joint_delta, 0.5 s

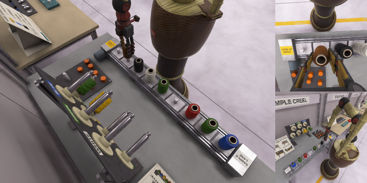R joints -10 13 43 112 0 11 -7, 411 66 144, 0 0 -100, -30 96 0, 55. Torso joints 440. Base. Camera 617 723 820, -19 -47 -86, -91 41 -2

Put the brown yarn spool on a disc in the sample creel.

R500487492507497515503486 B500500500
